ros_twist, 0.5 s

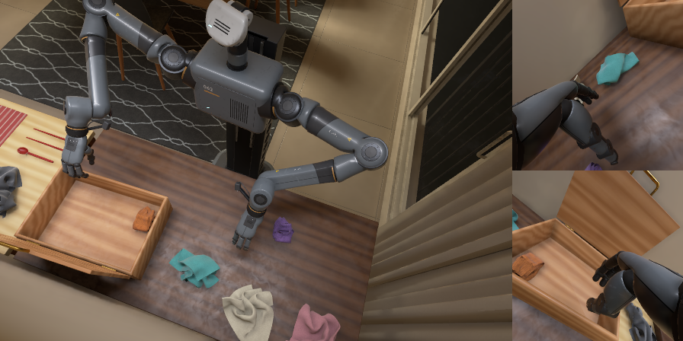R 515 -356 1043, 4 1 -100, 99 12 4, 34, tips 17 22 123, 26 72 124, 6 72 125, -15 72 121. L 448 224 932, -16 0 -99, -99 2 16, 96, tips 17 13 122, 29 -106 123, 6 -107 125, -18 -107 121. Base. Camera 774 319 2074, -44 -12 -89, -40 91 8

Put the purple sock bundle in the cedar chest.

right_twist: {linear: {x: 0.000, y: 0.000, z: 0.000}, angular: {x: 0.00, y: 0.00, z: 0.00}}
right_gripper: {position: 0.034}
right_thumb: {thumb_x: 0.000, thumb_y: 0.000, thumb_z: 0.000}
right_index: {index_x: 0.000, index_y: 0.000, index_z: 0.000}
right_middle: {middle_x: 0.000, middle_y: 0.000, middle_z: 0.000}
right_ring: {ring_x: 0.000, ring_y: 0.000, ring_z: 0.000}
left_twist: {linear: {x: -0.083, y: 0.169, z: -0.050}, angular: {x: 0.00, y: 0.02, z: -0.04}}
left_gripper: {position: 0.096}
left_thumb: {thumb_x: 0.000, thumb_y: 0.000, thumb_z: 0.000}
left_index: {index_x: 0.000, index_y: 0.000, index_z: 0.000}
left_middle: {middle_x: 0.000, middle_y: 0.000, middle_z: 0.000}
left_ring: {ring_x: 0.000, ring_y: 0.000, ring_z: 0.000}
cmd_vel: {linear: {x: 0.000, y: 0.000}, angular: {z: 0.000}}
